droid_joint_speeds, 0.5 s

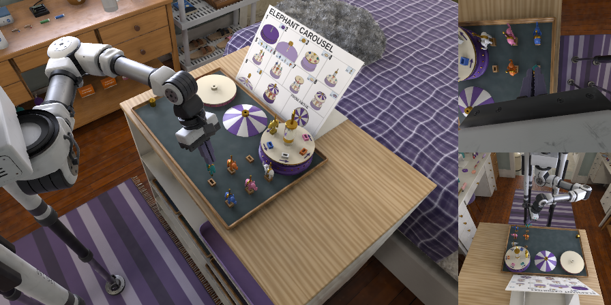R joints -72 92 82 135 79 72 9, 601 -52 132, 11 -36 -93, -95 -31 0, 3. Torso joints 681. Base. Camera 364 -550 858, 32 53 -79, 86 -51 0

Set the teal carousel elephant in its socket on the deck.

[0.16, 0.25, -0.32, -0.37, -0.29, 0.16, -0.18, 1.00, 0.000, 0.000, 0.000, 0.000]
